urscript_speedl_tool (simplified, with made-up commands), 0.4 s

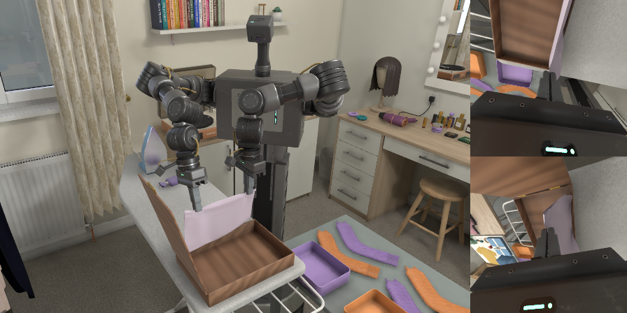R -112 599 899, 18 95 -27, -52 32 79, 2. L 43 599 997, 0 100 0, -55 -1 84, 2. Base. Camera 1680, 0 43 90, 100 0 0

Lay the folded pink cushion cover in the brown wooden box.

right: speedl(in_tool([-0.002, -0.089, 0.216, 0.27, -0.01, 0.00]), a=5)
right: rq_move(255)
left: speedl(in_tool([-0.001, -0.158, 0.172, 0.15, -0.01, -0.02]), a=5)
left: rq_move(255)
set_base([0.000, 0.000, 0.000])
